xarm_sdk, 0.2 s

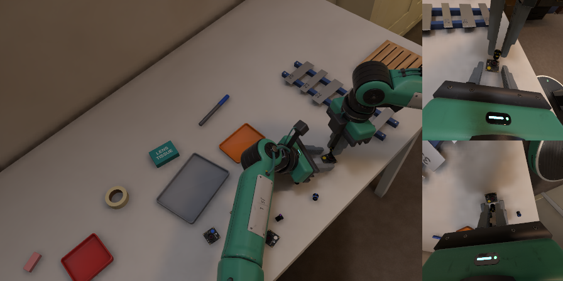R 629 -264 60, 7 25 -97, -95 32 1, 13. L 639 -240 17, -26 -77 -58, -95 32 0, 43. Camera 360 204 870, 51 -26 -82, -62 -77 -13
right.set_servo_cartesian([629.2, -263.9, 59.5, 179.2, 14.8, -108.9])
right.set_gripper_position(101)
left.set_servo_cartesian([639.2, -240.0, 17.3, 179.7, -54.3, -108.5])
left.set_gripper_position(330)

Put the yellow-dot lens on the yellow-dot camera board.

right.set_servo_cartesian([630.1, -262.8, 56.3, 179.2, 14.9, -108.8])
right.set_gripper_position(81)
left.set_servo_cartesian([639.6, -240.0, 17.7, 179.8, -54.3, -108.5])
